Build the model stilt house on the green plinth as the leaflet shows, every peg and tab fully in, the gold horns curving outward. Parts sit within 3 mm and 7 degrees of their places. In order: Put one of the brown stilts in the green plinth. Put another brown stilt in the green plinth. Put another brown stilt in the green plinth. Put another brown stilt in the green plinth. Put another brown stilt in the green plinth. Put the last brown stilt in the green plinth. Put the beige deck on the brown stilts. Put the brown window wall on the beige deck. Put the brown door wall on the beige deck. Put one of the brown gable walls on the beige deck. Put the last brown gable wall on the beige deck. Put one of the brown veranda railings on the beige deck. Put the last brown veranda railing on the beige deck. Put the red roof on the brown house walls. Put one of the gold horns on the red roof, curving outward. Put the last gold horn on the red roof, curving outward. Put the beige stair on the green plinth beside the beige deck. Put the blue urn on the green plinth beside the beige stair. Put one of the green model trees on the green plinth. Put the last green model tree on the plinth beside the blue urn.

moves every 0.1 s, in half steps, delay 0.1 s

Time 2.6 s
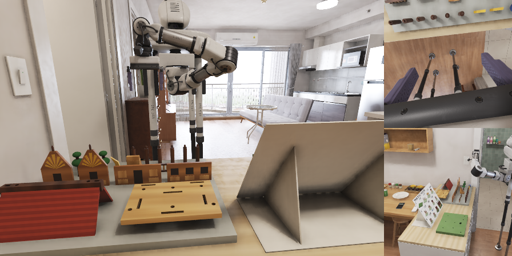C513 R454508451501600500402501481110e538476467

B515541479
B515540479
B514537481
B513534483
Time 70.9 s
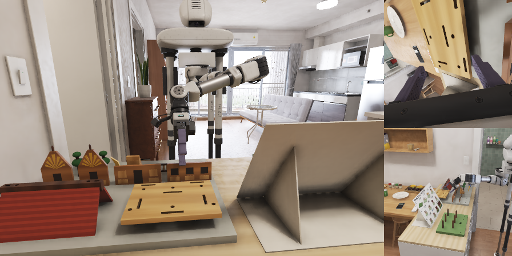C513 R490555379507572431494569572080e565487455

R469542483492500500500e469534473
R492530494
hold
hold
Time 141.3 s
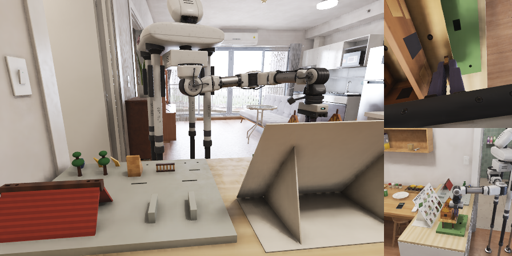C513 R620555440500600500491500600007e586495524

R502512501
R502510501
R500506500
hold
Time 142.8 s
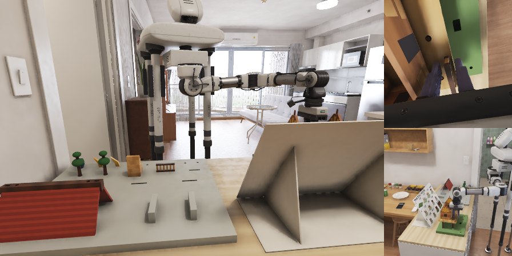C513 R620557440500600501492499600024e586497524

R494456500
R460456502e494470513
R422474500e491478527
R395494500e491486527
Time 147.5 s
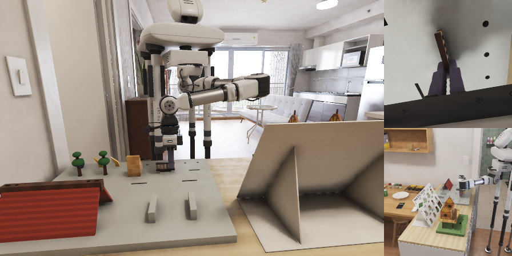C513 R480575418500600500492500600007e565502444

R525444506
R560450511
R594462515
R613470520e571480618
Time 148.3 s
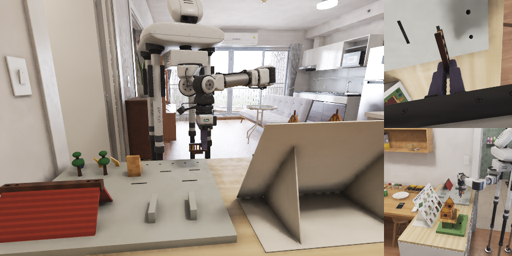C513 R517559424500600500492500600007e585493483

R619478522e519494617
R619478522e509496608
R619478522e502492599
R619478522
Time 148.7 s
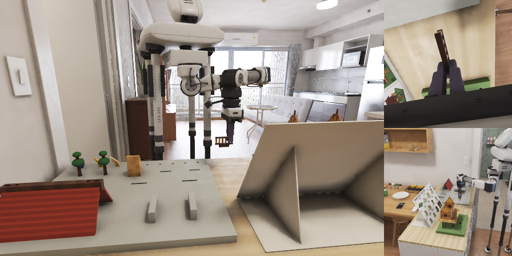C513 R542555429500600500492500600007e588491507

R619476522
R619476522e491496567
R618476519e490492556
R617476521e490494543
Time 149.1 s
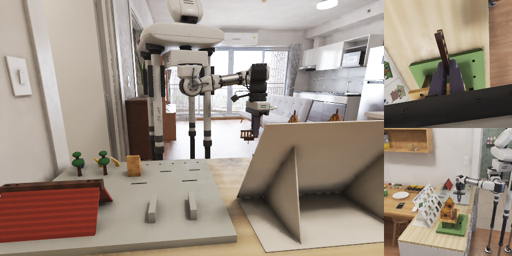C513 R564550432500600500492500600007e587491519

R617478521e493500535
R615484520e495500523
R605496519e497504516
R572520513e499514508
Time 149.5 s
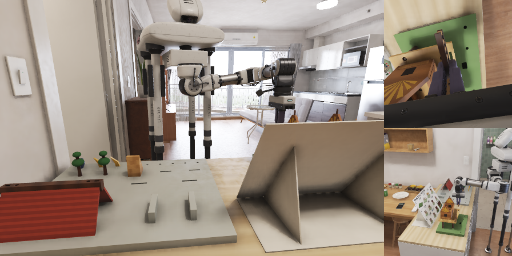C513 R589546437500600500492500600007e585491527

R536538505e501518503
R512530502
hold
hold
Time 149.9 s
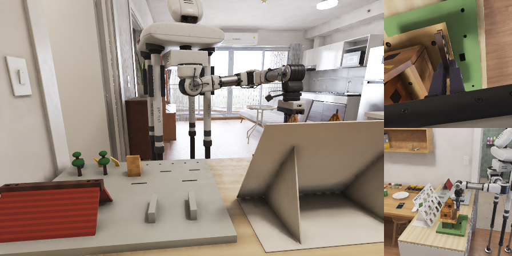C513 R596551438500600500492500600007e585494528

hold
R499502497
R498506499500498500500
R498508499
R500510500
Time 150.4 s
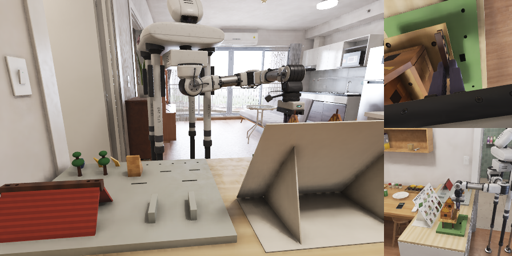C513 R596552438500600500492500600007e585494528

R500510500
R500510500
R500510500
R500512500
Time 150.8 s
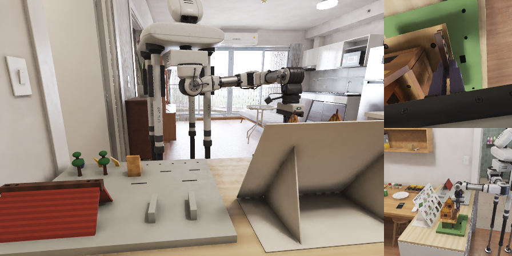C513 R596554438500600500491500600007e585495528

R499512502
R499512502
R500512500
R500508500
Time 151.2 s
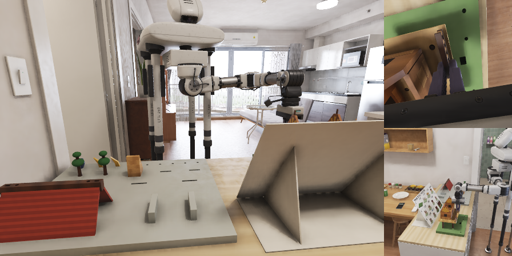C513 R596557438500600500491500600007e585497528

hold
R500500500
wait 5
R502500501500500500517
hold
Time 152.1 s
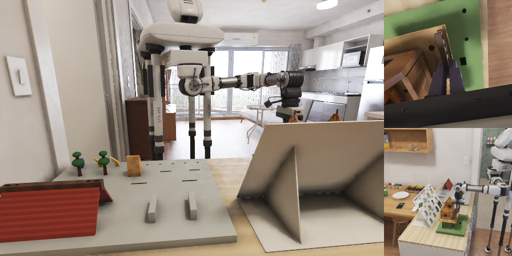C513 R596557438500600500491500600007e585497528

hold
hold
hold
hold
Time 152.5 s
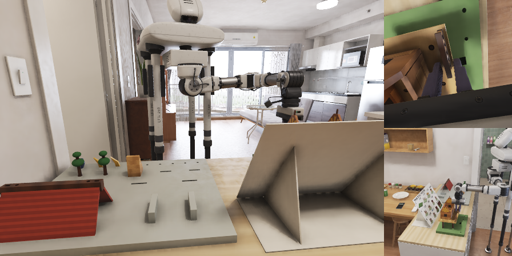C513 R596557438500600500491500600024e585497528

hold
hold
R500474500
R494450500
R465438499
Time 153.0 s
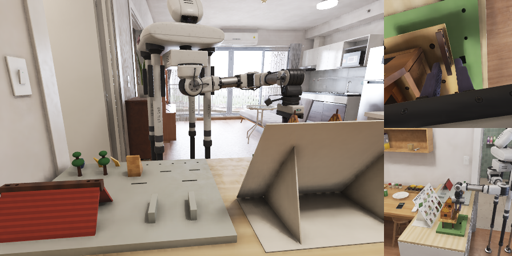C513 R596554438500600500491500600024e585497528

R431440499e496464501
R398462497e496470499
R379488497e499482489
R370502494e504492480
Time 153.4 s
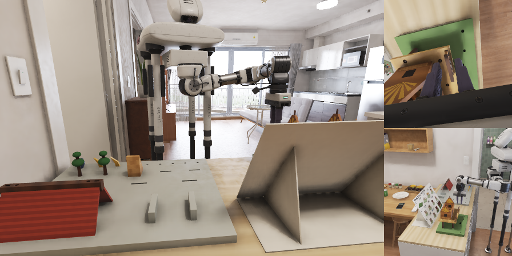C513 R580544438501600500491500600024e585490528

R368502491501500503512e507490465
R370504485e509486446
R371504475e509482425
R373504465e508482404
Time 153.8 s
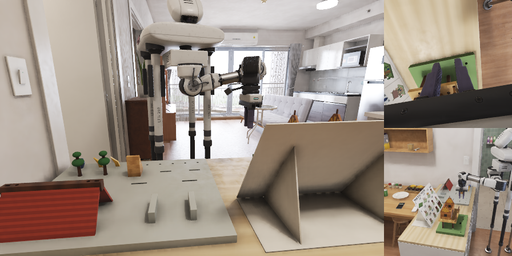C513 R552544436500600501491499600029e586487521

R375504458e503482385
R378502448e496484370
R381502439e484484360
R387504434e470484358
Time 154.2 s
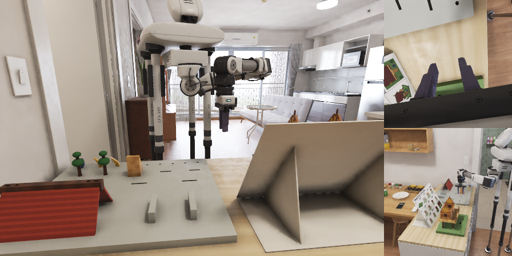C513 R523545425500600501491499600036e585482490

R390502429e457486360
R391502427e447492365
R391502427e435496370
R391502427e429498381
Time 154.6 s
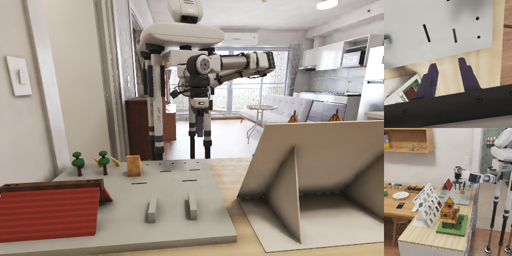C513 R503545412500600501491499600036e577480467

R392502425e420500388
R392502425e414504397
R392502425e408504407
R393502428e403508416
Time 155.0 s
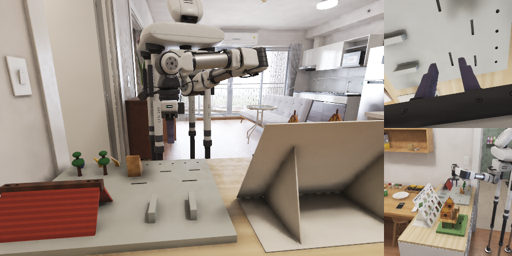C513 R480546396501600502491498600036e560480443

R394502426e397514423
R392502425e392512432
R392502425e387514440
R394502426e384514450
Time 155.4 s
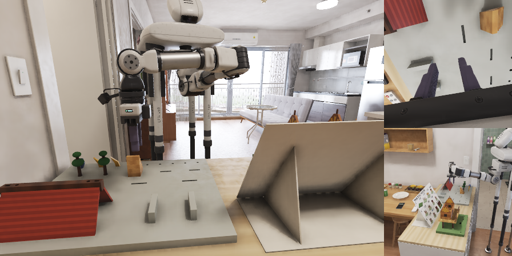C513 R454546379501600502491499600036e532483423

R394504426e379516459
R394502426e372520467
R396504426e363526475
R401510428e358528486
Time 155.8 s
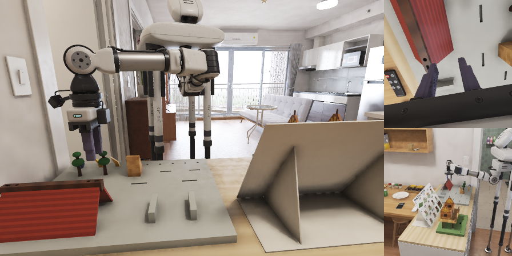C513 R434547366501600502491499600036e511486417

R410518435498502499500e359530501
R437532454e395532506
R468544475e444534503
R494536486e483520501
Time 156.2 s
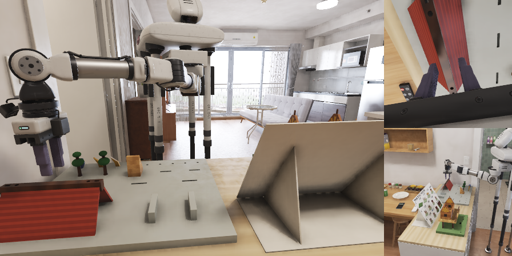C513 R416553354501600501492499600036e481494416

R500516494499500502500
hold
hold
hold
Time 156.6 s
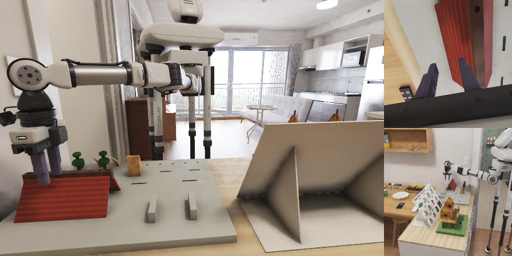C513 R416555354501600501492499600036e480495417

R502500513
R503502530
R504500545498502499500
R506502554
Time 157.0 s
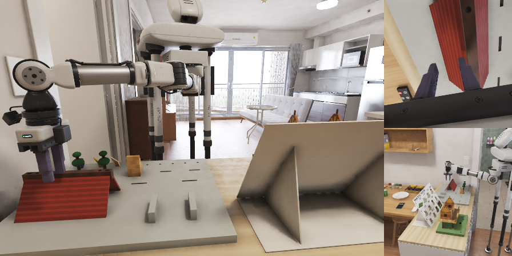C513 R417555358501600501492499600036e484494416

R504502552
R502502540
R501500521e513490500
R502500507
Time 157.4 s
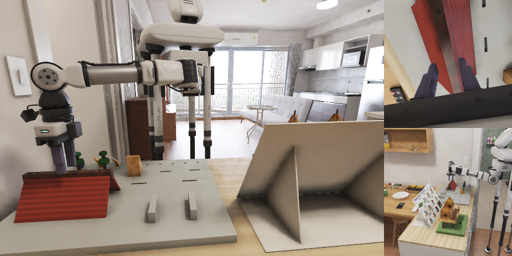C513 R417555368501600500493500600036e494492415

hold
hold
hold
hold
R498512499
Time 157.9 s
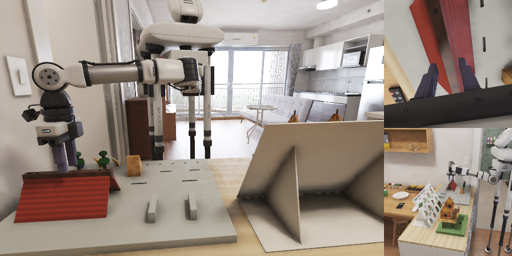C513 R418555368501600500493500600036e494491415

R498522499
R497526501
R499520502
R500512500
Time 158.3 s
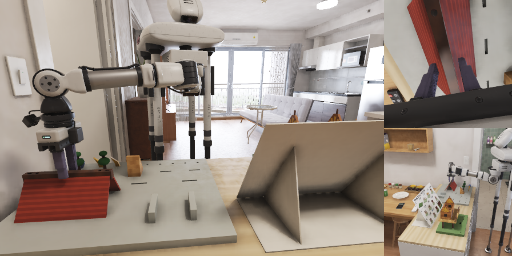C513 R417559368501600500493500600036e494493415

hold
hold
R500498500498502499464
hold
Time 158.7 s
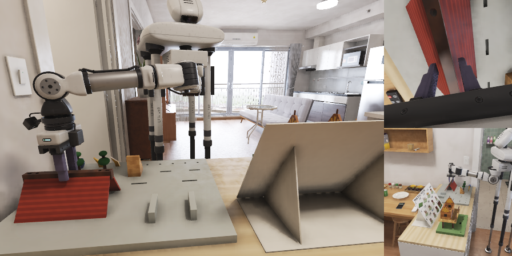C513 R417560368501600500493500600036e494494415

R500500500500500500500
hold
hold
hold
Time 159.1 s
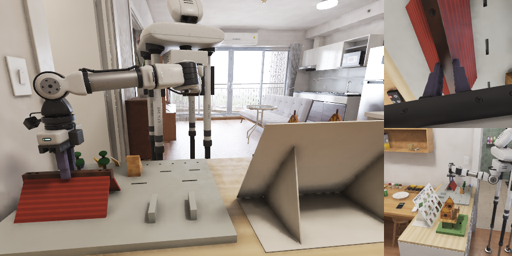C513 R417560368501600500493500600018e494494415

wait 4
R498500499
hold
hold
hold
R500494500
R500480500
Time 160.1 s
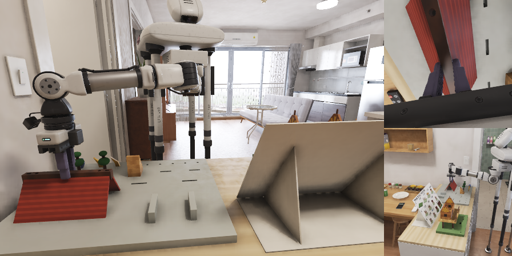C513 R417560368501600500493500600018e494494415

R502452501
R510424503e505458504
R523400507e524442510
R540390513e539440510
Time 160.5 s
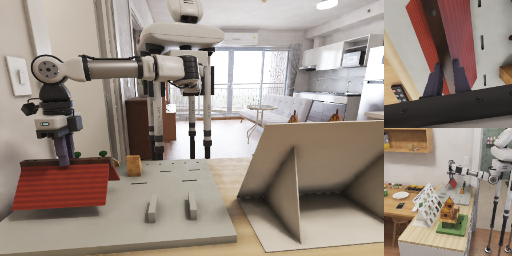C513 R418549368501600500493500600018e494490415

R563400520e563446514
R584416527e584450519
R601438533e601460524
R612456536e610472529
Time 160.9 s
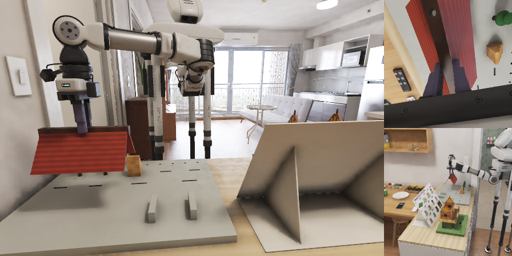C513 R436528374501600499493501600018e513476420

R619474536e614480537
R621482537e612484544
R621486537e607488551
R620486539e603492558
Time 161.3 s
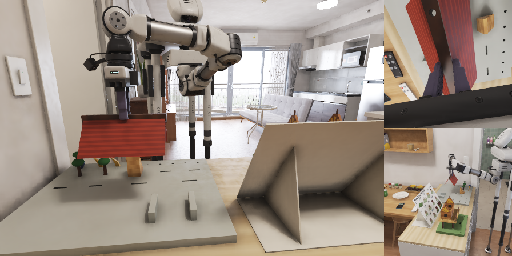C513 R457523380501600500493500600018e531473426

R621486537e599498564
R621486537e593498570
R621488537e587500574
R620486539e582504579
